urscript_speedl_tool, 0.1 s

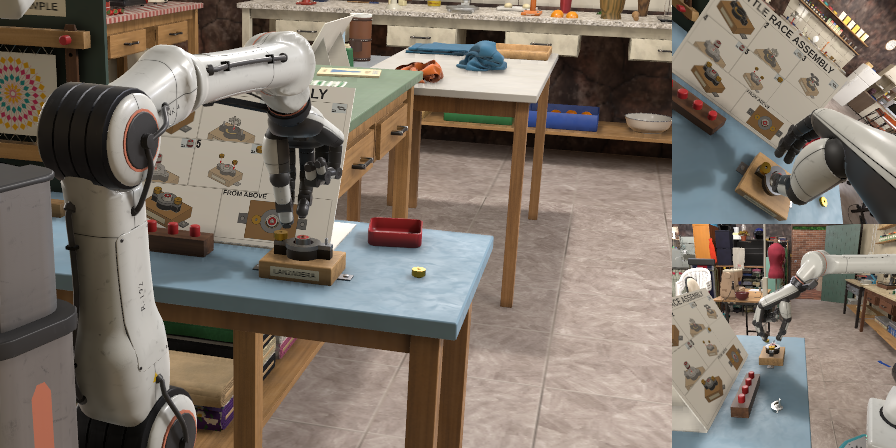R -60 430 1516, 3 100 5, 22 -5 97, 28, tips 21 42 177, 34 91 178, 9 92 178, -14 57 93, -31 56 85. Base. Camera 1334, 1 29 96, 100 -3 0

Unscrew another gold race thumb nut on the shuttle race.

speedl(in_tool([0.023, -0.003, 0.005, 0.00, 0.00, 0.07]), a=5)
rq_move(202)
set_thumb([0.000, 0.000, 0.000])
set_index([0.000, 0.000, 0.000])
set_middle([0.000, 0.000, 0.000])
set_ring([0.000, 0.000, 0.000])
set_little([0.000, 0.000, 0.000])
set_base([0.000, 0.000, 0.00])
